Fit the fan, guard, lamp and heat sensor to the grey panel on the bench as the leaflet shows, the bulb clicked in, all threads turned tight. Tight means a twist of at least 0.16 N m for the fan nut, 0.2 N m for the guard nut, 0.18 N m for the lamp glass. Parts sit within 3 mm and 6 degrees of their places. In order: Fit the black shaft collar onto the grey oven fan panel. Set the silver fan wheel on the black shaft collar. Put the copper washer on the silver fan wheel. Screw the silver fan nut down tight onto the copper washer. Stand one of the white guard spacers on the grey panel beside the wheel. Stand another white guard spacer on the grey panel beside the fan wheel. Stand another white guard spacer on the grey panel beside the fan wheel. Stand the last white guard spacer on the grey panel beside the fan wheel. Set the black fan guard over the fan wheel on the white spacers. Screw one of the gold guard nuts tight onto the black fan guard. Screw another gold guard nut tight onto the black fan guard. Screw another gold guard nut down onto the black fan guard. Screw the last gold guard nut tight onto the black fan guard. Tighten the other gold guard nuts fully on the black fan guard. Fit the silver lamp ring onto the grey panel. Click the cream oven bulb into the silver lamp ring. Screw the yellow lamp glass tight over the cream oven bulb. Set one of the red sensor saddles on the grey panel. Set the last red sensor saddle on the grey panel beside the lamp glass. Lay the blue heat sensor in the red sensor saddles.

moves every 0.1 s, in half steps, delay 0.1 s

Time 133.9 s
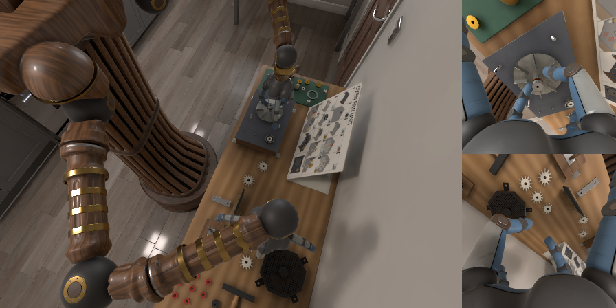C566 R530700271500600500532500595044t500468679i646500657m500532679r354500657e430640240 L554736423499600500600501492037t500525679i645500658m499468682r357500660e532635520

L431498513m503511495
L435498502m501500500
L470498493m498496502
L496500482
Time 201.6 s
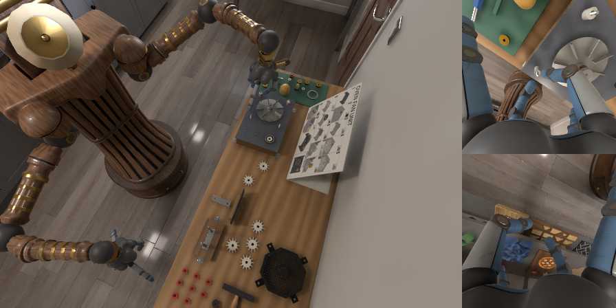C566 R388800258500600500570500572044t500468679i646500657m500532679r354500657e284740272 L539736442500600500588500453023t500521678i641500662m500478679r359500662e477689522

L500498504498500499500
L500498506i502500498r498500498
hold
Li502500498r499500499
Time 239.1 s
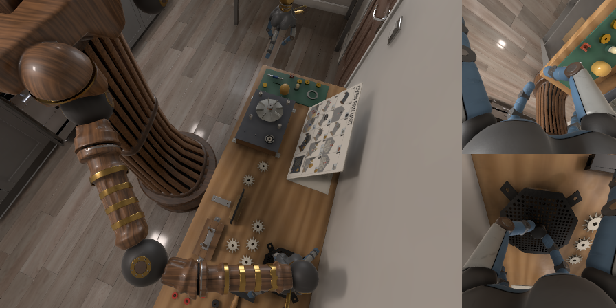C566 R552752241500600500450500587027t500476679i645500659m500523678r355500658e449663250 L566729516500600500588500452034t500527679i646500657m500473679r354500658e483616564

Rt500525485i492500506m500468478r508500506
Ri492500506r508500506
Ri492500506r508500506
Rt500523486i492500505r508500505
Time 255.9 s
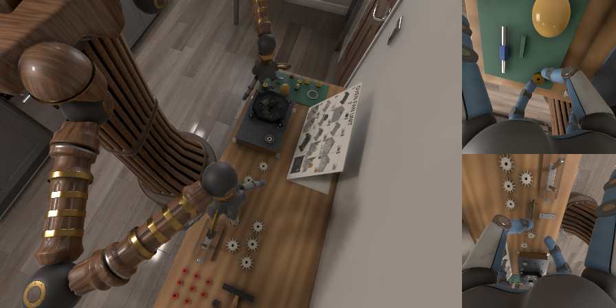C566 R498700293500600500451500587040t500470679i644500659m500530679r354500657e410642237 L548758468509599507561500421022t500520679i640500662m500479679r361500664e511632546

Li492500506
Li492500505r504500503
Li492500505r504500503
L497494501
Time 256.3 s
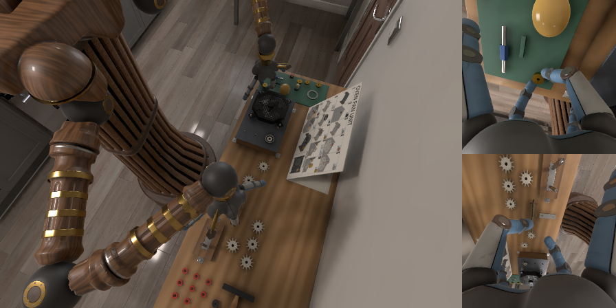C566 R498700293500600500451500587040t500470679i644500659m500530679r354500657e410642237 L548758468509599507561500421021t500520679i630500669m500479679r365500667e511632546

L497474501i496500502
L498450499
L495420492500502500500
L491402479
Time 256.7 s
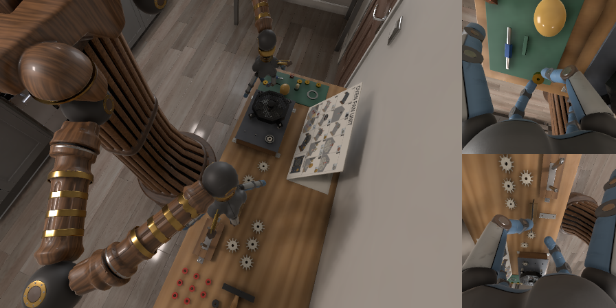C566 R498700293500600500451500587040t500470679i644500659m500530679r354500657e410642237 L548750467509599507561500420021t500520679i626500671m500479679r367500668e510628546

L482402457501502498500
L471414434
L464436414503502499500
L461458400
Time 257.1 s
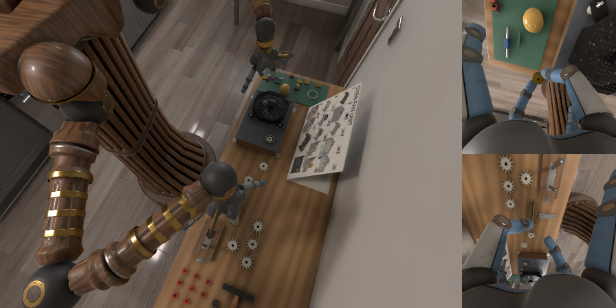C566 R498700293500600500451500587040t500470679i644500659m500530679r354500657e410642237 L542729454511599507559499419021t500520679i626500671m500479679r367500668e514613540

L459474393502502501500
L458480390500504500500
L455482391501504498500
L454484393
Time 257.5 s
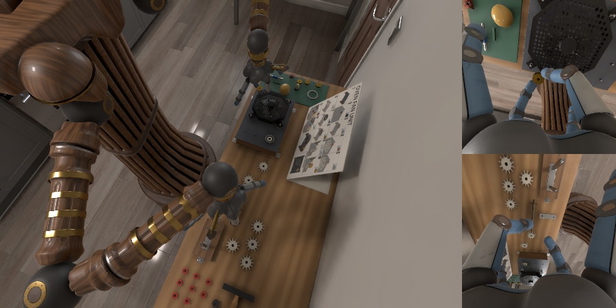C566 R498700293500600500451500587040t500470679i644500659m500530679r354500657e410642237 L534724430512599509558500418021t500520679i626500671m500479679r367500668e528614520

L458496401500502500500
L465510412500502500500
L476530440
L484544468498502499500
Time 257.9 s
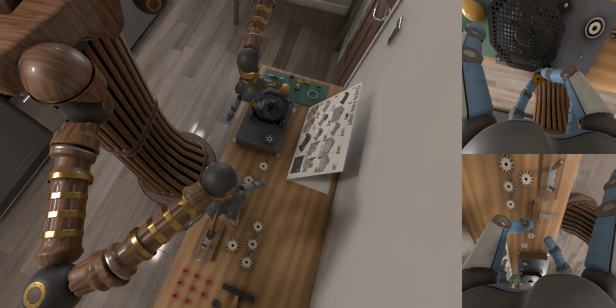C566 R498700292500600500451500587040t500470679i644500659m500530679r354500657e410642237 L526727410512599510557501418021t500520679i626500671m500479679r367500668e537619499

L493540489
L496528500
L497514503
L497506503
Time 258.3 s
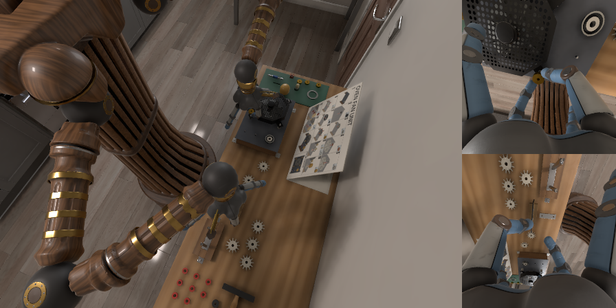C566 R498700293500600500451500587040t500470679i644500659m500530679r354500657e410642237 L526734409513599509556500417021t500520679i626500671m500479679r367500668e539624496

hold
hold
L499498502501500498500
hold
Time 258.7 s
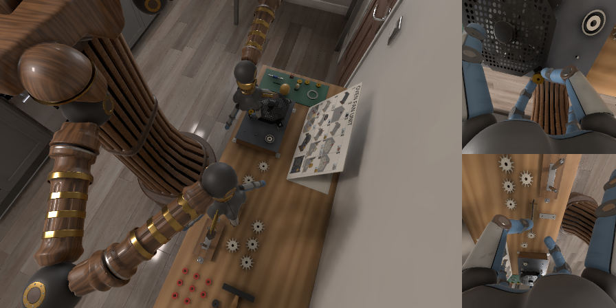C566 R498700292500600500451500587040t500470679i644500659m500530679r354500657e410642237 L526734409513599509556500417021t500520679i626500671m500479679r367500668e539624496

L499498502500500500500
hold
L499500504
L497504503
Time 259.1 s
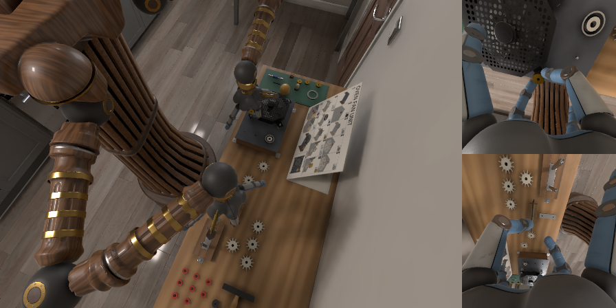C566 R498700292500600500451500587040t500470679i644500659m500530679r354500657e410642237 L526734409513599509556500417021t500520679i626500671m500479679r367500668e539624496

L497508503
L499510504
L499510504
L499510504
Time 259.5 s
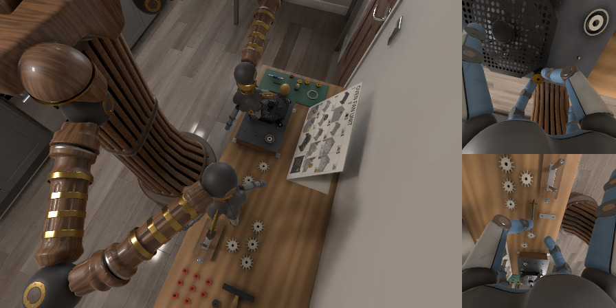C566 R498700292500600500451500587040t500470679i644500659m500530679r354500657e410642237 L526736409513599509556500417021t500520679i626500671m500479679r367500668e539625496

L499510504
L499510504
L497506501
L497502503
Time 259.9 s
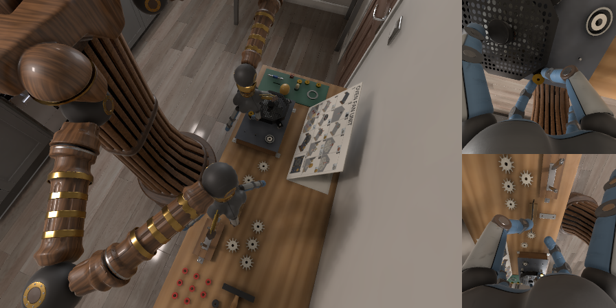C566 R498700292500600500451500587040t500470679i644500659m500530679r354500657e410642237 L526738409513599509556500417021t500520679i626500671m500479679r367500668e539627496

L499502504
hold
hold
L499498502
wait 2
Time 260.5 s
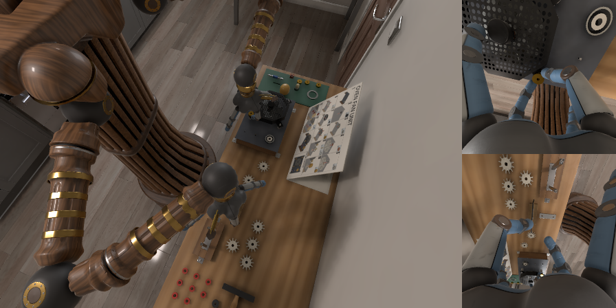C566 R498700292500600500451500587040t500470679i644500659m500530679r354500657e410642237 L526738409513599509556500417021t500520679i626500671m500479679r367500668e539627495

hold
L499500504t500497498m500504498
Lt500499500m500501500
Lt500501500m500499500
Lt500501500m500498500
Lt500502500m500498500
Lt500503500m500497500
Lt500504500m500497500
Li502500499r498500499
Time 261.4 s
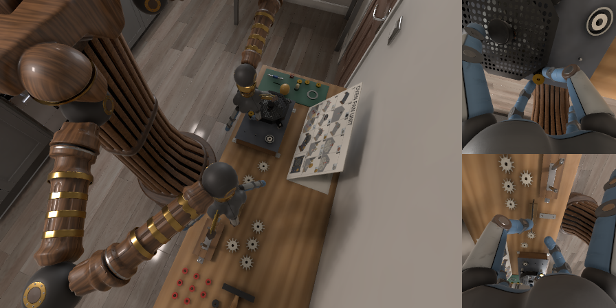C566 R498700292500600500451500587040t500470679i644500659m500530679r354500657e410642237 L526738409513599509556500417027t500523680i626500671m500476679r367500668e539627496

Lt500501500i510500494m500499500r493500494
Li512500492r490500492
L499500508501502498500t500499499i512500492r491500492
L500500528502510494500i510500493r493500494
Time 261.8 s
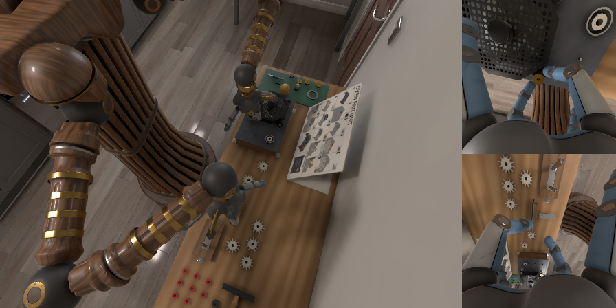C566 R498700292500600500451500587040t500470679i644500659m500530679r354500657e410642237 L526738409513599509556500417031t500525679i637500664m500475679r359500662e539626496

L499500536505516491500i508500494r496500496
L492500522506516489500i505500496r497500498
L481500506507516488500t500495498
L470502500507516488500t500492497
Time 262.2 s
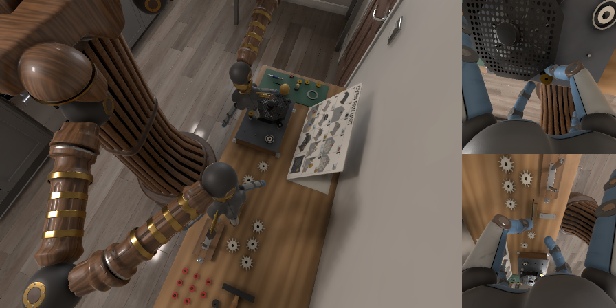C566 R498700292500600500451500587040t500470679i644500659m500530679r354500657e410642237 L526738413521597510547499412037t500531681i645500659m500475679r354500658e539624496

L463502497505514491500t500490496
L460502500505508498500t500487495
L474502490t500486495
L505500457t500487495
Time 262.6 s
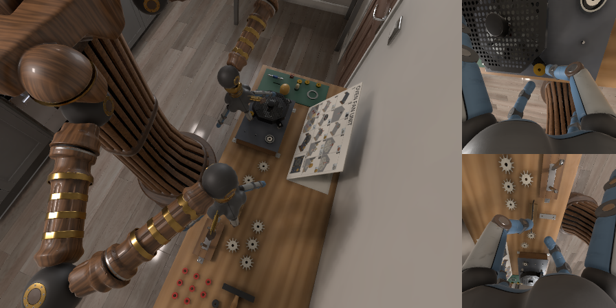C566 R498700292500600500451500587040t500470679i644500659m500530679r354500657e410642237 L520738411527596512540500408029t500524679i645500658m500475679r354500658e541625487

L525500439500500500500
L523500462t500502501
L518498498t500506503
L519498518
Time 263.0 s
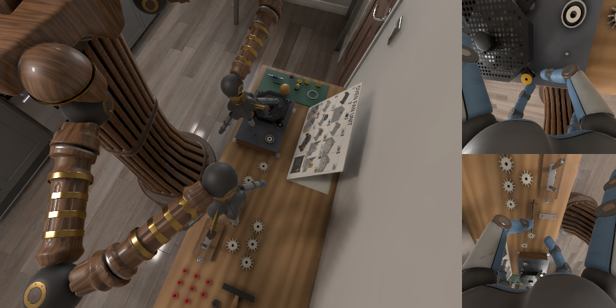C566 R498700292500600500451500587040t500470679i644500659m500530679r354500657e411642237 L524738403527596512540501408026t500519677i645500658m498474680r354500658e542626480

L523500524t500504501m505502499
L528500521m505501500
R501498503 L523500525m513502500
L504502546m516505499
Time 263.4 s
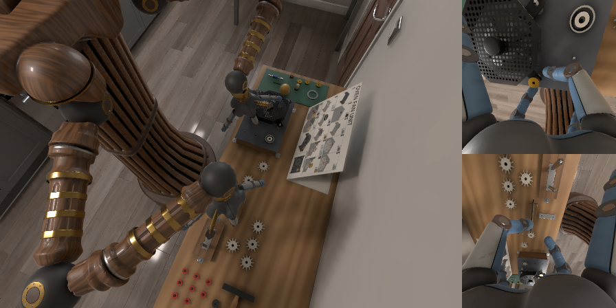C566 R498700293500600500451500587040t500470679i644500659m500530679r354500657e411642237 L528738407527596512540501408035t500525679i645500658m491470680r354500658e541624486

L484502554m514508497
L477500534i501500499m503503499
L477498511m500499500
L470500500t500493498m498499501
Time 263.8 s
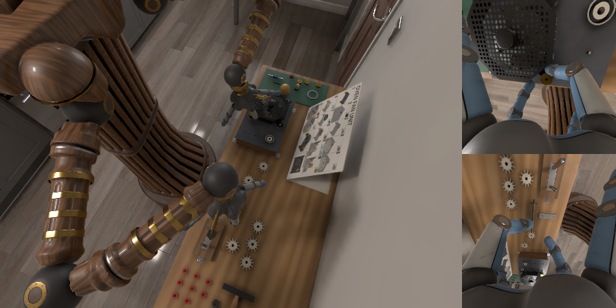C566 R498700292500600500451500587040t500470679i644500659m500530679r354500657e410642237 L526738413528595511540499408036t500533681i646500658m503477678r354500658e540623491

L463500497t500490497m497499501
L461502501t500487495
L476502491t500486494
L506500455t500487495
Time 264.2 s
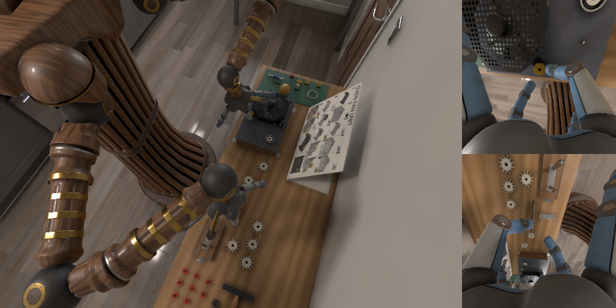C566 R498700292500600500451500587040t500470679i644500659m500530679r354500657e410642237 L520738411528595511539500408033t500528680i646500657m500475679r354500658e541625488

L526500437t500493497
L524500464t500502501
L518498498t500506502
L519498518
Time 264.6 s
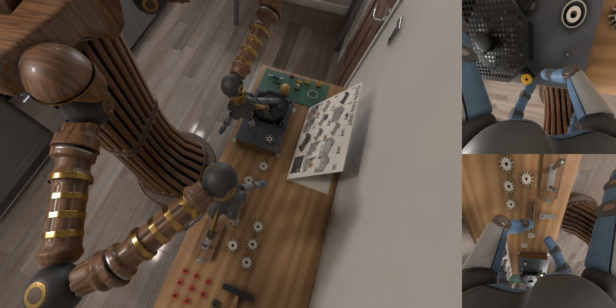C566 R498700292500600500451500587040t500470679i644500659m500530679r354500657e411642237 L524738403527596512540501408027t500521677i646500657m496474680r354500658e542626481

L523500524m505501499
L528500521m506500500
L523500525t500501501m513500500
L504502546m516504499
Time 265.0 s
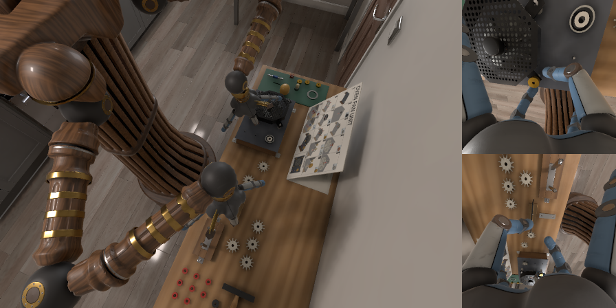C566 R498700293500600500451500587040t500470679i644500659m500530679r354500657e411642237 L528738407527596512540501408035t500524678i646500657m491470680r354500658e541625486

L484502554m514507498
L477500534m503503499
L477498511m500501500
L468500499t500493497m498500500
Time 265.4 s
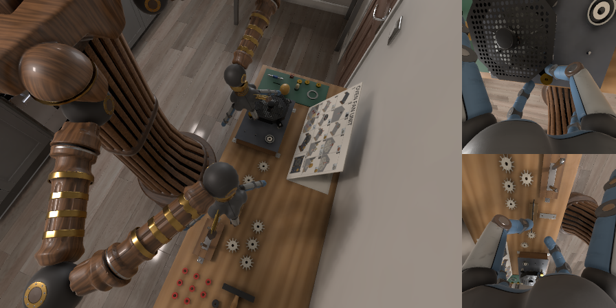C566 R498700292500600500451500587040t500470679i644500659m500530679r354500657e410642237 L526738413528595511540499408037t500532682i646500657m503476678r354500658e540624492

L467500498t500490496m497499501
L477500504t500487495
Lt500486494
Lt500485494
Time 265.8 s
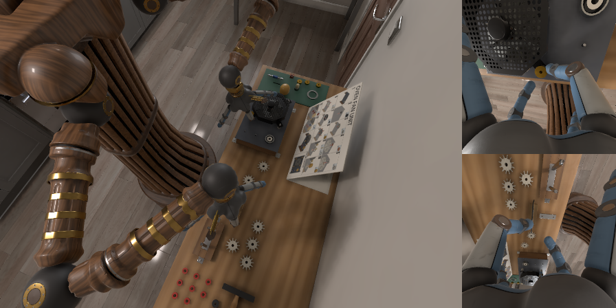C566 R498700292500600500451500587040t500470679i644500659m500530679r354500657e410642237 L522738412528595511539499408037t500532682i646500657m500475679r354500658e540625490

Lt500484493
Lt500483493
L492500510t500483492
L482500508t500482492
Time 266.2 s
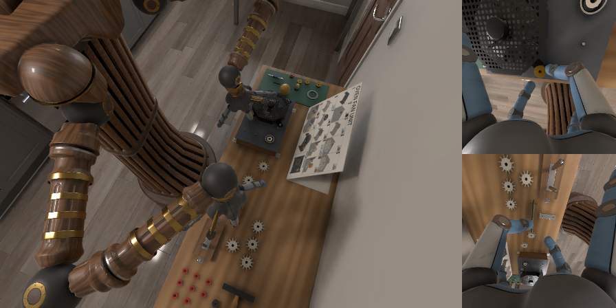C566 R498700292500600500451500587040t500470679i644500659m500530679r354500657e410642237 L521738411527596511539499408035t500530681i646500657m500475679r354500658e540625489

L486500491t500482491
L510500455t500486493e510504450
L527500440t500496497e510502446
L523498466t500508505
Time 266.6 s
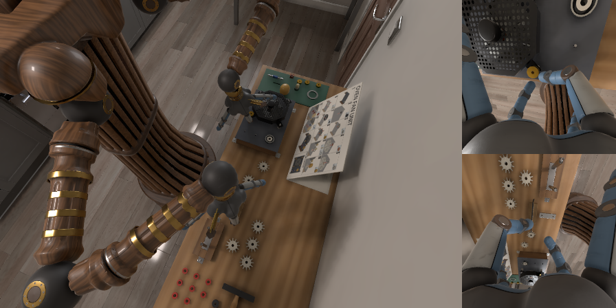C566 R498700293500600500451500587040t500470679i644500659m500530679r354500657e411642237 L523739404527596512540500408017t500512672i646500657m500475679r354500658e542626481

L517498500t500512506
L519498518t500511506m502502499
L524500522m505504498
L528500521m506503499
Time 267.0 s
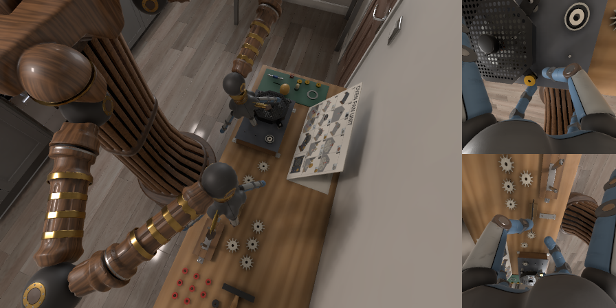C566 R498700292500600500451500587040t500470679i644500659m500530679r354500657e411642237 L526738405526596512540500408030t500524679i646500657m489474679r354500658e541625484

L521502529
L503502550m514504500
L484502554m512507498
L478498530m506503499
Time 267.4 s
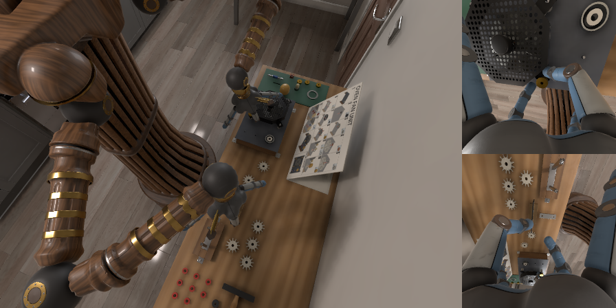C566 R498700292500600500451500587040t500470679i644500659m500530679r354500657e411642237 L528739412527596512540500408030t500525679i646500657m499475679r354500658e540624489

L474498507m501500500
L467500498t500493497m498499500
L461502496t500490496
L461500501t500487494
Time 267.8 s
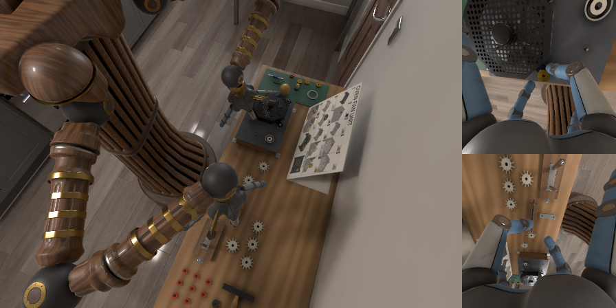C566 R498700292500600500451500587040t500470679i644500659m500530679r354500657e410642237 L523738412528595511540499408038t500534682i646500657m501476679r354500658e540624490

L479500488t500486494
L509500452t500488495
L527500440
L523500468t500503501
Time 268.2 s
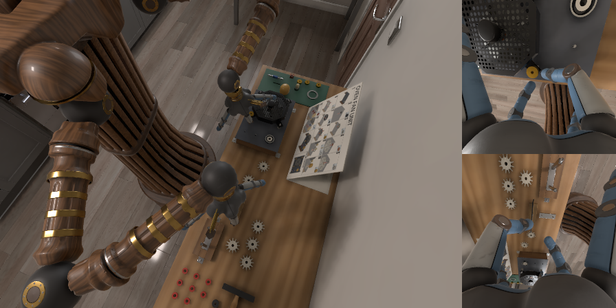C566 R498700293500600500451500587040t500470679i644500659m500530679r354500657e410642237 L522738405527595512540500408024t500519676i646500657m500476678r354500658e541626484

L517498500t500506503
L519498518
L523500524m505501500
L528500521m506500501
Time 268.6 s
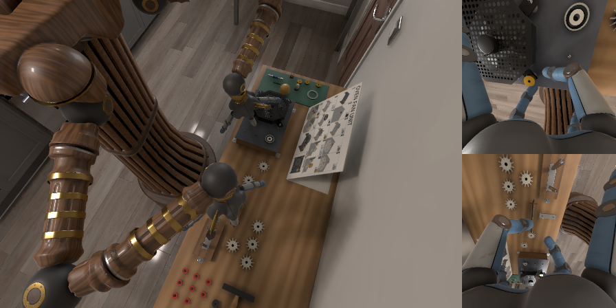C566 R498700292500600500451500587040t500470679i644500659m500530679r354500657e411642237 L526738404527596512540500408029t500524679i646500657m491476678r354500658e542626482

L521500529m510500501
L503502550m514503501
L485502552m512506499
L478500530m505502499
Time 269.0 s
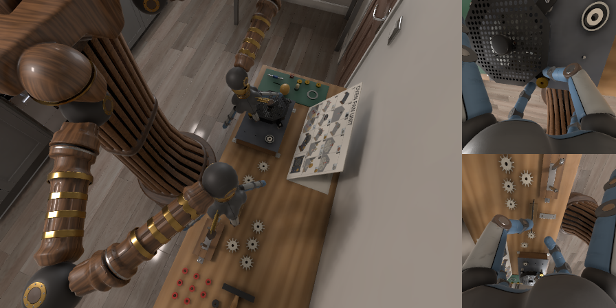C566 R498700292500600500451500587040t500470679i644500659m500530679r354500657e411642237 L528739412527596512540500408031t500525679i646500657m499474679r354500658e540624490

L474500507m500500499
L467500498t500494497
L460500498t500491496
L461500501t500487495
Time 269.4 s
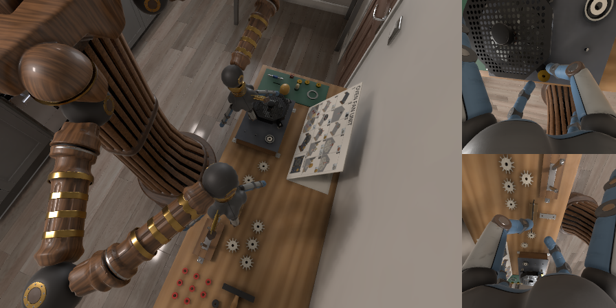C566 R498700292500600500451500587040t500470679i644500659m500530679r354500657e410642237 L523738412528595511540499408039t500534682i646500657m501475678r354500658e540625490

L477500487t500486494
L509500452t500487495
L527500440t500495498
L523500466t500503501
